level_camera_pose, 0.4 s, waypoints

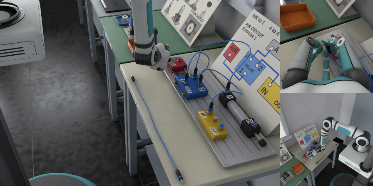R 102 702 1087, 32 54 78, 60 52 -61, 22, tips 0 -18 146, 18 -5 146, 12 15 146, -12 15 147, -18 -6 146. Base. Camera 771, 0 64 77, 100 0 0
R526675522532554578560552439022t500500500i500500500m500500500r500500500l500500500 B500500500

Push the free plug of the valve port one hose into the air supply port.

R526675522532554578560552439007m493498498r507498497
